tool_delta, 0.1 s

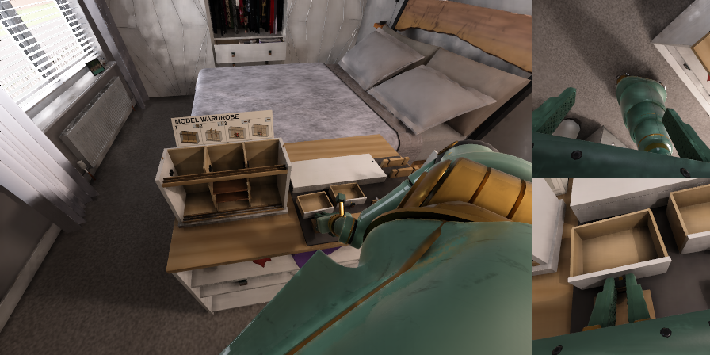R 208 661 434, -16 69 71, 98 0 22, 13. L -439 349 -4, 0 100 0, 73 0 68, 110. Base. Head -43 46. Camera 1482, 0 72 69, 100 0 0

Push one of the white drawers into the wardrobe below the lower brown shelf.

R511498476500500500487 L500500500 B500500500 E501500
